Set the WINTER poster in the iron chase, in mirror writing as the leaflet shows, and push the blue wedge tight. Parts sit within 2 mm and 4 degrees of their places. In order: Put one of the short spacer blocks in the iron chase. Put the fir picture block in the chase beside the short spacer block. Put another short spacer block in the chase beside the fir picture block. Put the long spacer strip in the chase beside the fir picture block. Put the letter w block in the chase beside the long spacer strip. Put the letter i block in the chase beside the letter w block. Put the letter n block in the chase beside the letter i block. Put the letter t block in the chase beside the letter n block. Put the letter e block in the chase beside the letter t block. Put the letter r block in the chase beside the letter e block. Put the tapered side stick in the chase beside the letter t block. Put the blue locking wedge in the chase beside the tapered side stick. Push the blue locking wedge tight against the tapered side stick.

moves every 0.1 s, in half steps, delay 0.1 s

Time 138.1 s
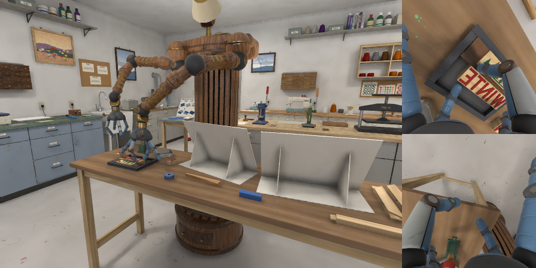C512 R342582651500600500586500551058t500461679i647500657m500539679r354500657e360437723 L413597550493599486455484412058t500539679i645500658m500461679r354500658e498467531

L529450499510502494500e522470479
L553452501510506494500e537466468
L585470505508508494500e551470461
L610486507506508493500e560474459
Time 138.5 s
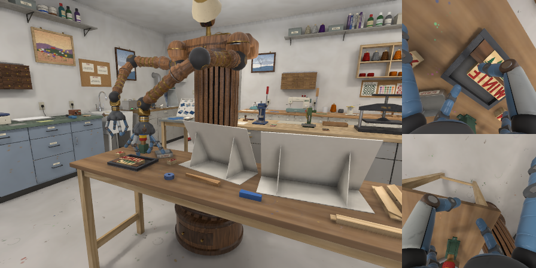C512 R342582651501600500586500551058t500461679i647500657m500539679r354500657e360437723 L421587551497600493452492413063t500541679i646500658m500459679r354500658e503460526

L621494510504510491500e564480460
L619496510504510491500e563480464
L609496509504508491500e550482474
L593496507504508493500e545486478
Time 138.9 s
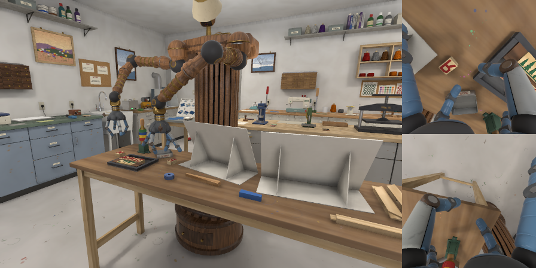C512 R343582651500600500586500551058t500461679i647500657m500539679r354500657e360437723 L444586553501600496446497416063t500542679i646500658m500459679r354500658e518454517

L570498508503506495500e535492484
L547498504e518496492
L524498502501500496500e502496499
Le500502500
